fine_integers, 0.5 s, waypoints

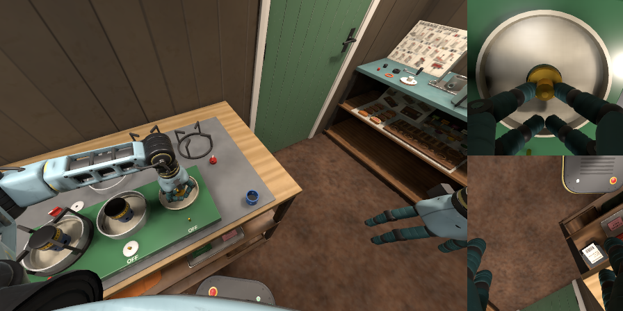R 274 -348 220, -1 0 -100, 0 100 0, 112, tips 19 -66 131, 19 66 131, -19 66 131, -19 -66 131. L 384 221 72, 0 -1 -100, 71 -70 0, 13, tips 19 15 130, 19 -15 131, -19 -8 128, -19 8 128. Base. Camera 129 9 612, 63 7 -77, 11 -99 0
27433,-34768,21954,-7,-31351,-5,11170,1857,-6588,13115,1857,6575,13119,-1857,6575,13119,-1857,-6572,13120,38427,22060,7222,28930,12116,-33,1347,1862,1471,13038,1857,-1496,13096,-1857,-811,12829,-1857,792,12850,0,0,0

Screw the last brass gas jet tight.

27414,-34793,21948,-5,-31362,2,11170,1857,-6583,13116,1857,6567,13122,-1857,6567,13122,-1857,-6567,13122,38032,24204,7210,30607,-6980,-75,4,1869,1143,12975,1857,-823,12904,-1857,-912,12868,-1857,867,12855,-13,12,2
